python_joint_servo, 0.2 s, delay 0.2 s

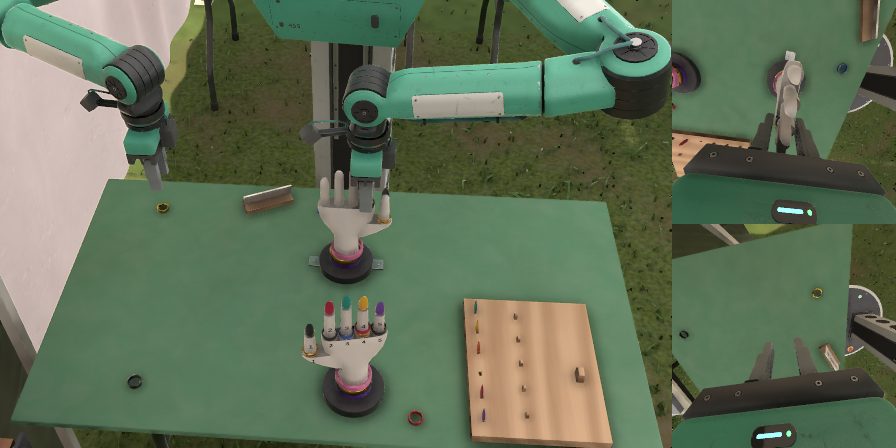R joints 70 62 -81 129 -102 89 -28, 434 -260 178, -1 1 -100, -100 -8 1, 31. L joints 88 35 -102 125 -99 80 6, 425 97 171, 0 0 -100, -100 -8 0, 31. Torso joints 664. Base. Camera 1388 207 1094, -69 -12 -71, -16 99 -1
right.servo_j([1.221, 1.076, -1.406, 2.247, -1.780, 1.552, -0.495])
right.gripper.move(0.031)
left.servo_j([1.536, 0.606, -1.787, 2.183, -1.733, 1.397, 0.102])
left.gripper.move(0.031)
torso.move(0.664)
base.move(0.000, 0.000, 0.000)

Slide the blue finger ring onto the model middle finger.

left.servo_j([1.566, 0.607, -1.774, 2.192, -1.698, 1.407, 0.104])
